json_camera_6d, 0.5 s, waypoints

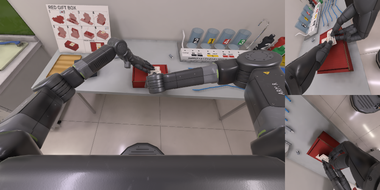R 68 -113 652, 0 -72 69, 0 69 72, 0, tips 14 39 124, 24 51 125, 6 51 126, -10 43 56, -22 41 51. L -31 -126 703, -10 55 83, -93 24 -27, 32, tips 55 -104 74, 28 -147 92, 4 -156 99, -17 -145 97, -40 -124 85. Base. Head 0 58. Camera 1456, 0 -53 -85
{"right": {"position": [0.068, -0.113, 0.652], "rotation": [1.000, 0.003, 0.001, -0.002, 0.691, 0.723], "gripper": 0.000, "thumb": [0.014, 0.039, 0.124], "index": [0.024, 0.051, 0.125], "middle": [0.006, 0.051, 0.126], "ring": [-0.010, 0.043, 0.056], "little": [-0.022, 0.041, 0.051]}, "left": {"position": [-0.031, -0.126, 0.703], "rotation": [0.344, 0.802, -0.489, -0.934, 0.237, -0.268], "gripper": 0.032, "thumb": [0.055, -0.104, 0.074], "index": [0.028, -0.147, 0.092], "middle": [0.004, -0.156, 0.099], "ring": [-0.017, -0.145, 0.097], "little": [-0.040, -0.124, 0.085]}, "base": [0.000, 0.000, 0.000], "head": [0.000, 1.013]}

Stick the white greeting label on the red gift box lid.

{"right": {"position": [0.068, -0.117, 0.644], "rotation": [1.000, 0.002, -0.001, -0.001, 0.692, 0.722], "gripper": 0.016, "thumb": [0.014, 0.030, 0.124], "index": [0.026, 0.064, 0.125], "middle": [0.005, 0.064, 0.125], "ring": [-0.010, 0.041, 0.058], "little": [-0.022, 0.040, 0.053]}, "left": {"position": [-0.035, -0.120, 0.709], "rotation": [0.341, 0.801, -0.492, -0.933, 0.224, -0.283], "gripper": 0.031, "thumb": [0.055, -0.104, 0.074], "index": [0.028, -0.148, 0.091], "middle": [0.004, -0.151, 0.105], "ring": [-0.017, -0.144, 0.098], "little": [-0.040, -0.125, 0.084]}, "base": [0.000, 0.000, 0.000], "head": [0.000, 1.012]}
